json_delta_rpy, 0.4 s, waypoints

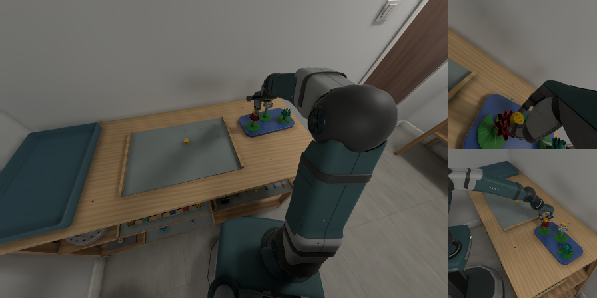R 640 81 128, 0 0 -100, 99 11 0, 12, tips 16 28 125, 15 65 125, 7 45 70. Camera 14 181 616, 60 6 -80, 10 -99 0

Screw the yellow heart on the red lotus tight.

{"arm": {"position": {"x": 0.3, "y": -0.1, "z": 0.0}, "rotation": {"roll": 0.1, "pitch": 0.0, "yaw": 0.1}, "grip": 0.09, "thumb": {"thumb_x": -16.2, "thumb_y": 4.0, "thumb_z": 0.0}, "index": {"index_x": 14.8, "index_y": -2.9, "index_z": 0.0}, "middle": {"middle_x": 0.0, "middle_y": -0.1, "middle_z": -0.8}}}
